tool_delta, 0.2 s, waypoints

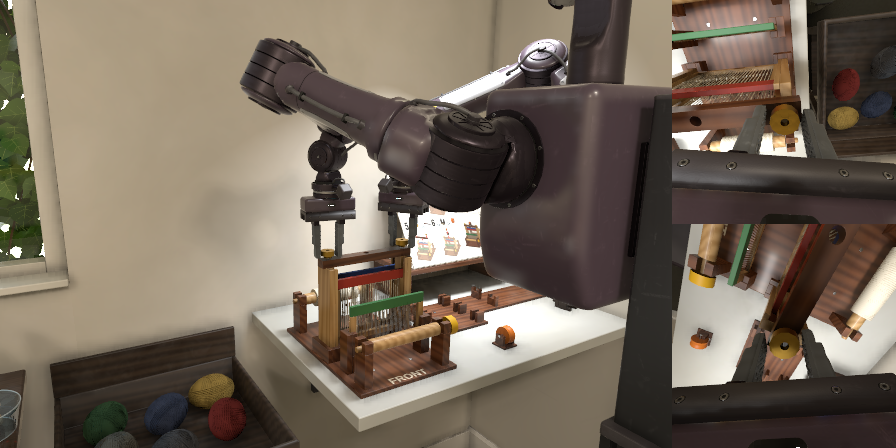R 158 285 1130, 0 100 0, -86 0 51, 37. L -17 283 1032, 0 100 0, -95 0 -32, 37. Base. Camera 537, 0 21 98, 100 0 0

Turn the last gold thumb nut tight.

R500500499500500500500 L500500500500500501500 B500500500
